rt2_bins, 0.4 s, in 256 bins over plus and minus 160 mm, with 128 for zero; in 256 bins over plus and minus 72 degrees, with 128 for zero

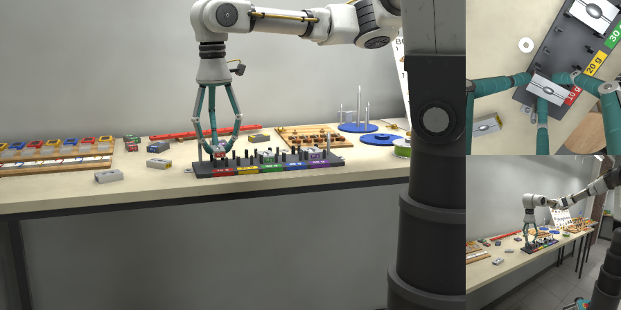R 548 -144 52, -2 1 -100, -76 65 2, 30, tips 0 -25 200, 17 9 203, -18 9 202. Base. Camera -183 697 342, 61 -75 -27, -78 -63 -3

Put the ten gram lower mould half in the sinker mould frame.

0 128 128 123 128 128 128 233 128 128 128 128 128 128 128 128 128 128 128 128
